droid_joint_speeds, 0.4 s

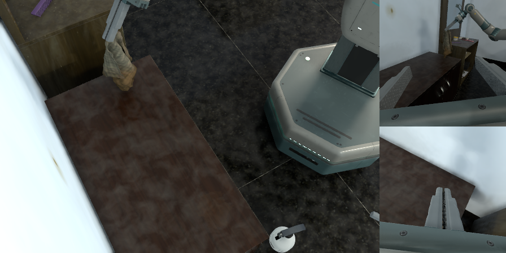R joints 39 74 -4 96 -111 83 10, 631 -654 800, 70 -5 -71, -7 -100 1, 3. L joints 47 41 -22 92 -52 73 -42, 629 175 807, 4 -100 -7, -98 -5 21, 128. Torso joints 349. Camera 1133 -57 1664, -40 -25 -88, -55 83 1

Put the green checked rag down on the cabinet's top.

[0.00, -0.30, -0.26, 0.15, -0.38, -0.10, 0.27, 1.00, 0.00, 0.00, 0.00, 0.00, 0.00, 0.00, 0.00, 0.00, 0.000]
